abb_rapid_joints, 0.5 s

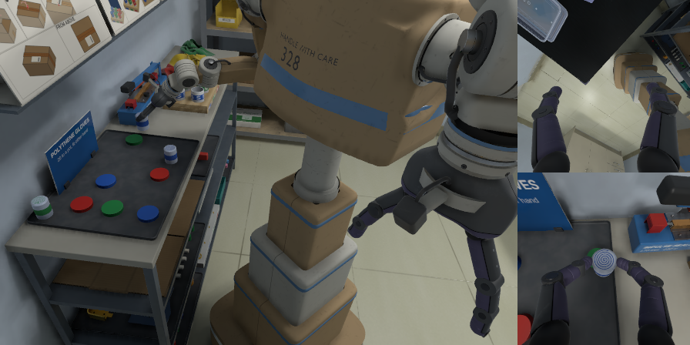R joints -35 13 32 119 -4 -55 132, 238 -588 107, 45 -54 -71, -77 -64 -1, 34, tips 0 -25 146, 0 26 146. L joints -19 147 18 107 -58 45 -130, 348 398 418, 0 0 -100, 0 -100 0, 126, tips 0 75 146, 0 -74 147. Torso joints 660. Base. Camera 638 462 722, -53 -58 -62, -77 63 6
T_ROB_R: MoveAbsJ [-34.5,12.8,32.3,118.9,-3.5,-54.9,131.7], vmax, fine, tool0;
T_ROB_R: g_MoveTo 34.2;
T_ROB_R: Set_thumb [0.0,-24.6,145.9];
T_ROB_R: Set_index [0.0,26.2,146.2];
T_ROB_L: MoveAbsJ [-19.2,146.6,17.9,106.8,-57.8,45.3,-130.0], vmax, fine, tool0;
T_ROB_L: g_MoveTo 126.1;
T_ROB_L: Set_thumb [0.0,74.5,146.0];
T_ROB_L: Set_index [0.0,-74.0,146.6];
Set_torso [659.7];
Set_base [0.0,0.0,0.0];

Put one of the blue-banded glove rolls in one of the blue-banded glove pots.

T_ROB_R: MoveAbsJ [-39.4,11.7,50.3,117.9,-16.4,-57.1,147.8], vmax, fine, tool0;
T_ROB_R: g_MoveTo 19.5;
T_ROB_R: Set_thumb [0.0,-13.8,142.9];
T_ROB_R: Set_index [0.0,9.8,141.5];
T_ROB_L: MoveAbsJ [-19.3,146.6,18.0,106.7,-57.7,45.3,-130.0], vmax, fine, tool0;
Set_base [0.1,0.1,0.0];
